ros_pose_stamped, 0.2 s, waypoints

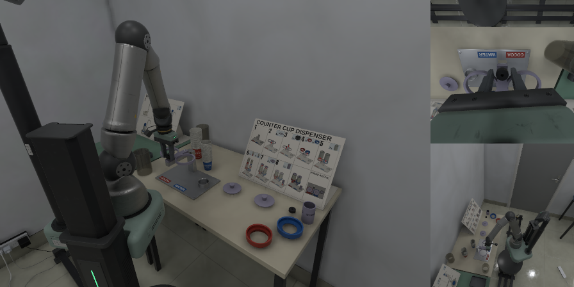R 378 -25 159, 0 0 -100, 43 91 0, 38. Base. Camera -568 -453 700, 88 19 -44, 19 -98 -5
pose: {position: {x: 0.3775, y: -0.0253, z: 0.1589}, orientation: {x: -0.218, y: -0.976, z: 0.001, w: 0.002}}
gripper: {position: 0.0377}
base: {forward: 0.0000, left: 0.0000, turn_left: 0.000}

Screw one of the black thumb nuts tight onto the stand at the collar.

pose: {position: {x: 0.3775, y: -0.0251, z: 0.1589}, orientation: {x: -0.218, y: -0.976, z: 0.001, w: 0.002}}
base: {forward: 0.0000, left: -0.0001, turn_left: 0.000}
